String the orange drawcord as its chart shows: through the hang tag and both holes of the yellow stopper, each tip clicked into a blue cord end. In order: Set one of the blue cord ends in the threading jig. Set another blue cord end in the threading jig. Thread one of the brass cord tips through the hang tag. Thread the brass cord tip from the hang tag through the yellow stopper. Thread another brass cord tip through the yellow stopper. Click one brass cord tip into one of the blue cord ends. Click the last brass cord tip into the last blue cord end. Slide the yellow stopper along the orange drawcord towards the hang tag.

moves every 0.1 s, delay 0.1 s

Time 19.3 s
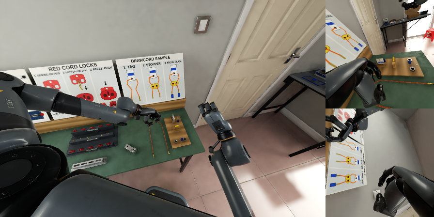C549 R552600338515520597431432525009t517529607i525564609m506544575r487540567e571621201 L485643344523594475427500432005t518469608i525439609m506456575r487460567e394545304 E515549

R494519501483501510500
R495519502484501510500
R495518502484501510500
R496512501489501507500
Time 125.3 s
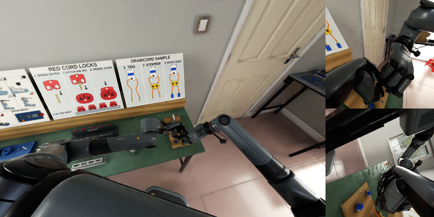C549 R530647320454583532420477444000t517538607i524551609m506544567r487542560e603604241 L527643323556575466444505417000t517462609i524451610m506456575r487460566e403602286 E515549

Lt501492496i499507495m500500497r500500497
Lt501491496m500500497
Lt501492496m500500497r500500497
Lt501495497i500504497m500500497r500500497
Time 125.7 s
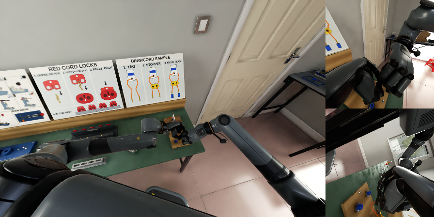C549 R530647320454583532420477444000t517538607i524551609m506544567r487542560e603604241 L527644323556575466444505417000t517461608i524451609m506456572r487460564e403602286 E515549

Lt502495497i500504497m500500497r500500497
Lt502497499i500503498m500500497r500500497
Ri500497498 Lm500500497r500499498
Rt500501500i500499500
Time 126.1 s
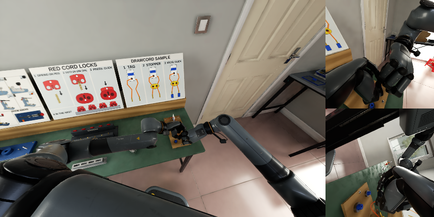C549 R530647320454583532420477444000t517538607i524551609m506544567r487542560e603604241 L527644323556575466444505417000t516459607i524452609m506456568r487460560e403602286 E515549

Rt500499500i500501500 Lr500499499
Rt500498500i500502500 Lr500499500
Rt500497500i500503500
Rt500493500i501508500m500500503r500499502 Li500504497
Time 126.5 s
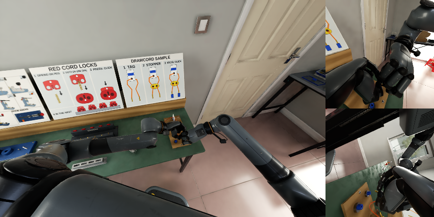C549 R530647320454583532420477444000t517536607i524553609m506544567r487542560e603604241 L527644323556575466444505417000t516459607i524451609m506456566r487458559e403602286 E515549

Ri501509500m500500505r500499504 Lt502495498i499505497m500500499r500500499
Rt500497500m500500506r500499505 Li499505496m500499498r500499498
Lt502497499i500501499m500499500r500500499
Rm500500503r500500503 Lm500500502r500501502
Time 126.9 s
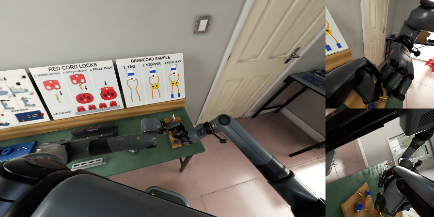C549 R530647320454583532420477444005t517531607i525562609m506544573r487541565e603604241 L527644323556575466444505417000t515459607i524451609m506455565r487458558e403602286 E515549

Lt503496498i500502498m500501503
Lt502499499i500500499r500500502
Lm500500502r500500502
Li500501499
Lm500500501
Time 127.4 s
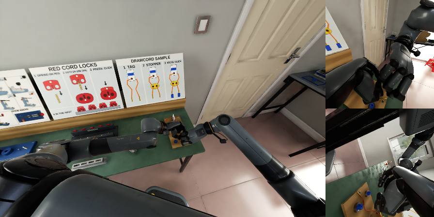C549 R530647320454583532420477444005t517531607i525562609m506544575r487541567e603604241 L527644323556575466444505417000t516459607i524450609m506456569r487459561e403602286 E515549

R501498499
R502494498 Lt501499499i500501499
R504490497
R506488497500501500500 L500500500
R511488498500504499500 L501501501502502501500
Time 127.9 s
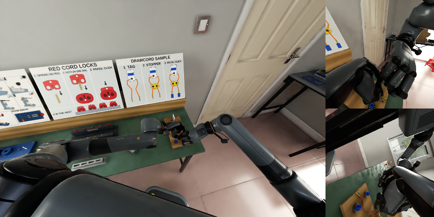C549 R531644319454583532420477444005t517531607i525562609m506544575r487541567e605602240 L527644323556575466444505417000t516460607i524450608m506456569r487459562e403602286 E515549

R517491499501507498500 L503501502505504503500
R524495501501512497500 L505502504508507505500
R529498501501516496500 L507503504510510507500
R532499502502518496500 L508503505511511508500
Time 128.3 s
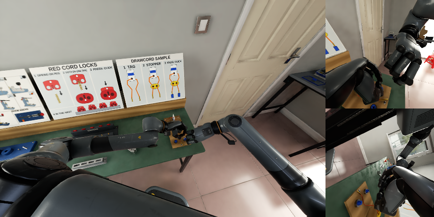C549 R540641320462584539412481456005t517531607i525562609m506544575r487541567e610599231 L528645324550581469437509423000t516460607i524450608m506456569r487459562e405600291 E515549

R531501504502518496500 L508503505512511508500
R527505509502518495500 L508503505512512509500
R522509514502518495500 L508504505512512509500
R517513520502519495500 L507503505512512508500i500500499
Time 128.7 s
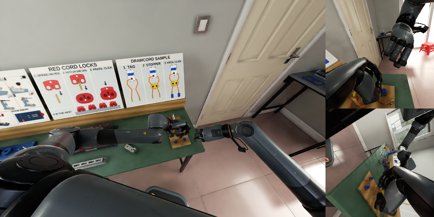C549 R551642322478585548403487477005t517531607i525562609m506544575r487541567e612597224 L531646326536590476425513435000t516460607i524450608m506456569r487459562e409597298 E515549

R513516524502519495500 L506504504512512508500
R511517526502518495500 L505504502512511508500t501500500
R510517526502518495500 L503504500512511508500i500501500
R510517525502518495500 L502504499512512508500
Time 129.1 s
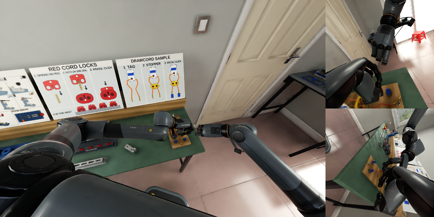C549 R560649333501584554400496507005t517531607i525562609m506544575r487541567e608601224 L533649328520597489412513454000t516460607i524449608m506456569r487459562e415592306 E515549

R508516522502516496500 L501504498512512508500
R506511516502512497500 L501504498512511508500
R503507510501507498500 L501504498510510507500
L501502499507507505500t501499499
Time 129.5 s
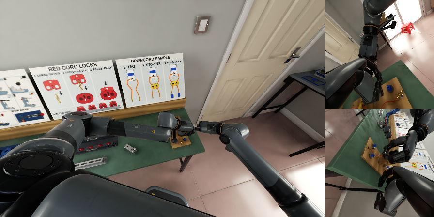C549 R564655341516583554404501528005t517531607i525562609m506544575r487541567e603607227 L534651328508600505404509472000t516460607i524449608m506456569r487459562e419590310 E515549

R500501501500501499500 L500501499504504503500
hold
hold
L500500500500500500500
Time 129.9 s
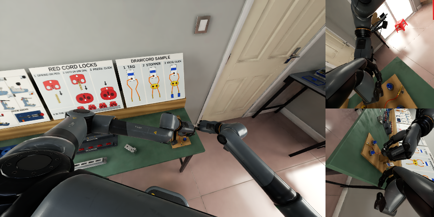C549 R564655342518583553404502529005t517531607i525562609m506544575r487541567e602607227 L533651328504599510403507478000t516460607i524449608m506456569r487459562e419589311 E515549

hold
hold
R497500497499498500500t500501500i500499500 L494498501499498500500
R492500494498495501500 L485496502497496500500t501501500i500499500e487492498
R484500489495490502500 L472494503494493499500t501505501i501493501m500500503r500501502e475486494
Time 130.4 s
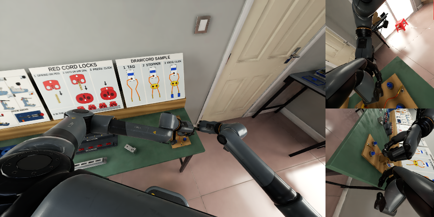C549 R562655340515583553403501526004t517532607i525561609m506544575r487541567e603607227 L530651328504600508403506475000t516460607i524449608m506456569r487459562e417588310 E515549

R478500485493486502500 L460491504491490498500t500509501i501489501m500500505r500501505
R474500483492484502500 L453490505490487498500t500509501i501490501m500500505
R473500482492483502500 L451489505489487498500
R473501481491483503500e500498514 L452489505489488499500t500502500i500498500
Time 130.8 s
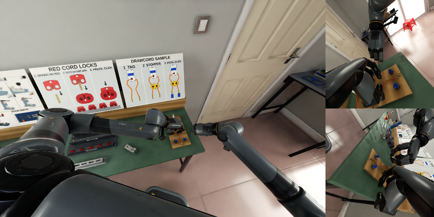C549 R551656333502589546400500504003t517532607i525561609m506544575r487541567e606603232 L512647330507600495409504458006t516469608i525438609m506456575r487460566e401579304 E515549

R473501481491483503500 L456490505490489499500
R472501481491483503500 L468493504493491499500t501500500
R473501482491483502500 L480495503495494500500t501499500i500501500
R473501483491483503500 L490499501
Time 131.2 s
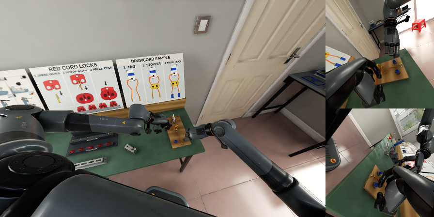C549 R539656325488594532402495479003t517532607i525561609m506544575r487541567e605603239 L498643331509598485416500446006t517470608i525438609m506456575r487460567e391568298 E515549

R476500484492485503500
R482500488494489502500
R488500492496493501500
hold
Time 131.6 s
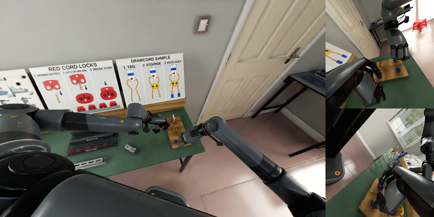C549 R531656320481596522407490464003t517532607i525561609m506544575r487541567e602603243 L497643331509598484416499446005t517469608i525438609m506456575r487460567e391568298 E515549

R498500499500499500500
hold
R500500500
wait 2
R500503500
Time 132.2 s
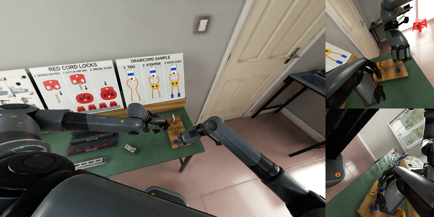C549 R530657319480596521408489462003t517532607i525561609m506544575r487541567e602604245 L497643331509598484416499446005t517469608i525438609m506456575r487460567e391568298 E515549

R500506500500501500500
R500511500500502500500
R499514500500503500500
R499513499
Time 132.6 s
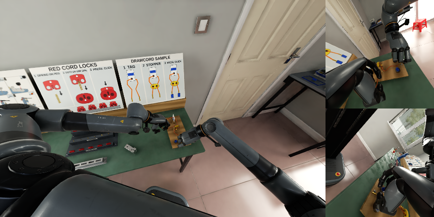C549 R530661319481596521407489465003t517532607i525561609m506544575r487541567e601605244 L497643331509598484416499446005t517469608i525438609m506456575r487460567e391568298 E515549

R500511499500501500500
R500508500
R500506500
R500504500
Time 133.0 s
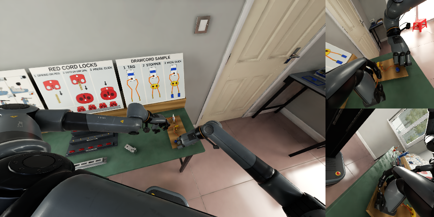C549 R530664319481596521407489465003t517533607i525561609m506544575r487541567e600606243 L497643331509598484416499446005t517469608i525438609m506456575r487460567e391568298 E515549

hold
hold
Rt501503501i500495500
hold
Ri500495500
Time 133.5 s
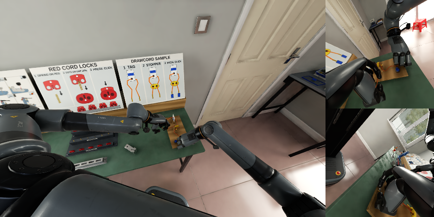C549 R530665319481596522407489465001t517534607i525558609m506544575r487541567e600606243 L497643331509598484416499446005t517469608i525438609m506456575r487460567e391568298 E515549

Rt500503501i499495500
Ri499495500
Rt500503500i499495500
Rt501504500
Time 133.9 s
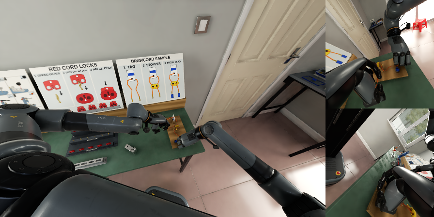C549 R530664319481596522407489465000t517537607i524553609m506544575r487541567e600606244 L497643331509598484416499446005t517469608i525438609m506456575r487460567e391568298 E515549

Rt501501500i500500501
Rt501501499i500499499r500500499
Rt502503498i500496498m500500497r500500497
Rt502504498i500495498
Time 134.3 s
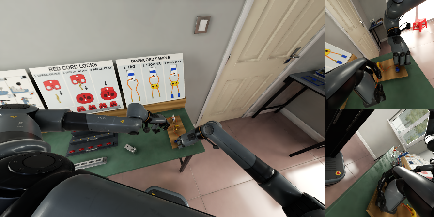C549 R530665319481596521407489465000t517537607i524551608m506544575r487541566e600606243 L497643331509598484416499446005t517469608i525438609m506456575r487460567e391568298 E515549

Rm500500497r500500497
Rt501505498m500500497r500500497
Rm500500497r500500497
hold
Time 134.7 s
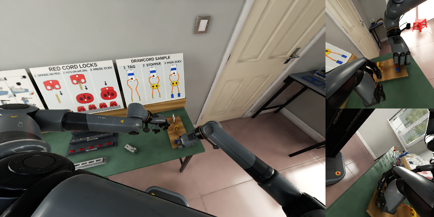C549 R530665319481596521407489465000t517537607i524551608m506544570r487541562e600606243 L497643331509598484416499446005t517469608i525438609m506456575r487460567e391568298 E515549

Rm500500497r500500497
hold
Rm500500497r500501497 L503499500499499498500
R500501501 L507499500497498496500
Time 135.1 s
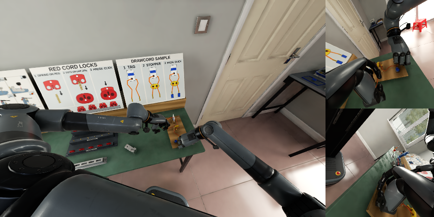C549 R530665319481596521407489465000t517537607i524551608m506544567r487541559e600606243 L497643331509598484416499446005t517469608i525438609m506456575r487460567e391568298 E515549

R500499501m500500497 L512498500494497493500
R500496501m500501498r500501499 L517497499491496489500
R501492500 L521497498489495487500
R500490500 L523497497488494486500
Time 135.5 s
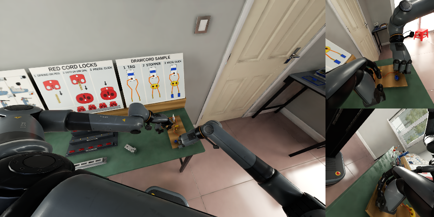C549 R530663319481596521407489466000t517537608i524551609m506544564r486542557e600605243 L505642330525593473420504440005t517469608i525438609m506456575r487460567e392571299 E515549

R500490500501500501500 L523497497488494486500
R500490500502499502500 L523497497488494486500
R501489500504497505500 L523498497489494486500
R502486500508495508500 L522498497489494486500
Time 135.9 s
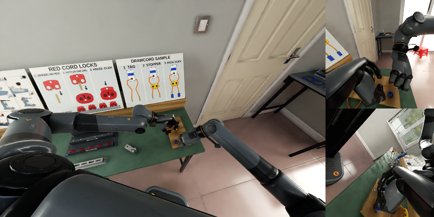C549 R530658319477594524408487463000t517537608i524551609m506545564r486543557e602605242 L515640328546580461427509432005t517469608i525438609m506456575r487460567e396577300 E515549

R502485500511494511500 L519498497490495487500
R502485500512494512500 L515498498493496491500
R502485501512494513500 L509499498496497495500
R501486501512493513500 L503500499498499498500
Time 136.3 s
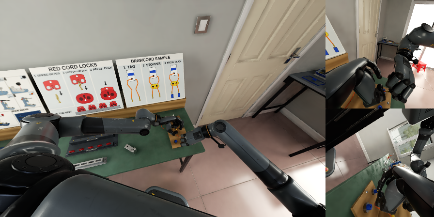C549 R530651320459583537415479453000t517537607i524551609m506545564r486543557e603605237 L522639327559568456433510427005t517469608i525438609m506456575r487460567e398582299 E515549

R501489501510494510500 L500500500
R501492501507496507500
R500496500504498504500t501506498i499495497
R500498500
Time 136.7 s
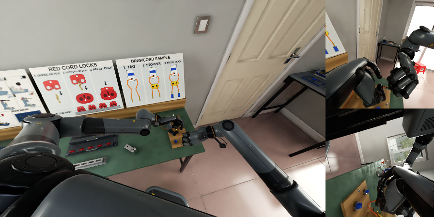C549 R530647320448574543420475445000t517537608i524551609m506545564r486543557e602606234 L523639327559567455433510427005t517469608i525438609m506456575r487460567e398582300 E515549

hold
R500500500
hold
hold
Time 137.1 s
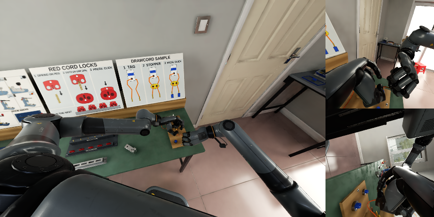C549 R530647320447573543421475444000t517537608i524551609m506545564r486543557e602606234 L523639327559567455433510427005t517469608i525438609m506456575r487460567e398582300 E515549

hold
hold
hold
L502504498499498498500
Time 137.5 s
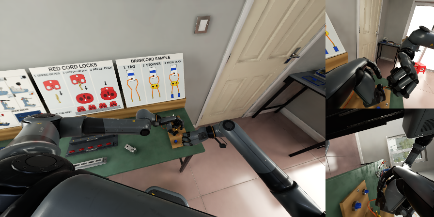C549 R530647320447573543421475444000t517537608i524551609m506545564r486543557e602606234 L523639327559567455433510427005t517469608i525438609m506456575r487460567e398582300 E515549

L504508496498497496500
L505510494498496494500
L506511494498495494500
L507510494498496496500
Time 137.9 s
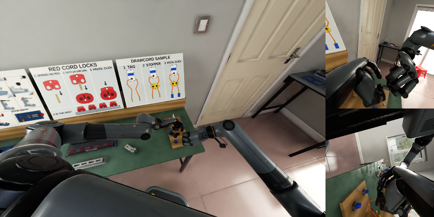C549 R529647320447573543421475444000t517537608i524551609m506545564r486543557e602606234 L525643325566561457438512423005t517469608i525438609m506456575r487460567e399590294 E515549

L506507495
L505504497
L503503498
hold
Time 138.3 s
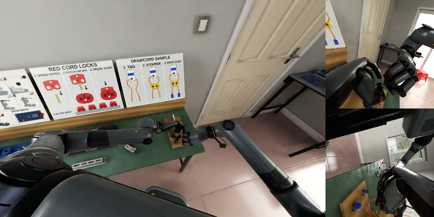C549 R529647320447573543421475445000t517537608i524551609m506545564r486543557e602606234 L527645324568560457439512422005t517469608i525438609m506456575r487460567e401595291 E515549

hold
L500500500
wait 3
L499500501
hold
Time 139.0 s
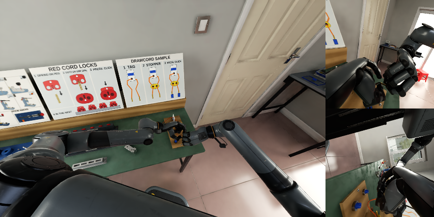C549 R529647320447573543421475445000t517537608i524551609m506545564r486543557e602606234 L527645324568560457439513422005t517469608i525438609m506456575r487460567e401595291 E515549

hold
hold
Lt500496500i500505500
hold
Lt500496500i500505500
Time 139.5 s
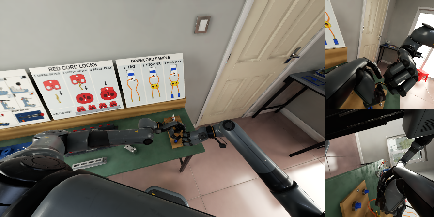C549 R529647320447573543421475445000t517537608i524551609m506545564r486543557e602606234 L527645324568560457439513422003t517468608i525440609m506456575r487460567e401595292 E515549

Lt500497500i500505500
Lt500497500i500505500
Lt500497500i500505500
Lt500496500
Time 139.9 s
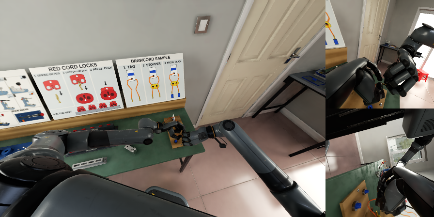C549 R529647320447573543421475445000t517537608i524551609m506545564r486543557e602606234 L527645324568560457439513422000t517463608i524447609m506456575r487460567e401595292 E515549

Lt500496500i500505499
Lt500495499
Lt500498498i500502498
Lt501495497i500505496m500500498r500500498
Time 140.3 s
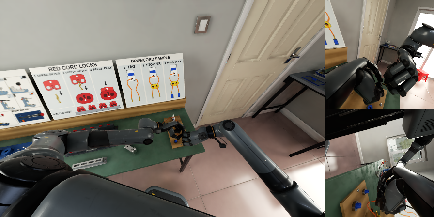C549 R530647320447573543421475445000t517537608i524551609m506545564r486543557e602606234 L527645324568560457439513422000t517461609i524450610m506456575r487460567e401595292 E515549

Lm500500497r500500497
Lm500500497
Lt501494497i499506496m500500497r500500497
L500500499t501493497m500500497r500500497
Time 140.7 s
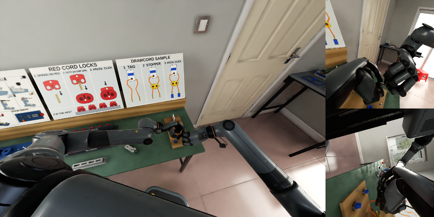C549 R529647320447573543421475445000t517537608i524550609m506545564r486543557e602606234 L527645324568560457439513422000t517461608i524450609m506456572r487460564e401595292 E515549

L501499499i499507496m500500497r500500497
L501498499t501492496i499507495m500500497r500500497
Lm500500497
Lm500500497r500499498
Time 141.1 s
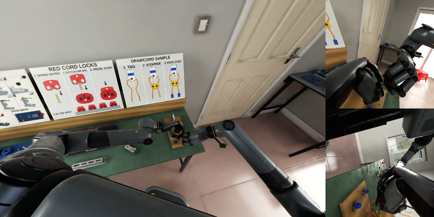C549 R530647320447573543421475445000t517537608i524550609m506545564r486543557e602606234 L527644324568560457439513422000t517461608i524451609m506456568r487460560e401595291 E515549

Lt502495497i500505497m500500497r500499498
hold
Lm500499498r500499498
hold
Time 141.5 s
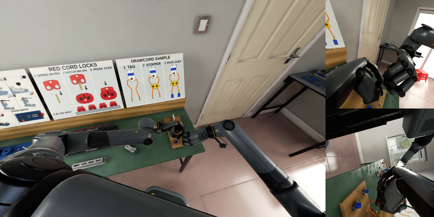C549 R530647320447573543421475445000t517537608i524550609m506545564r486543557e602606234 L527644324568560457439513422000t516459606i524452608m506456565r487459558e401595291 E515549

Lt502495498r500499499
Lr500499500
Rt500503498i500498499 Li500505497
Rt499500500i500499500
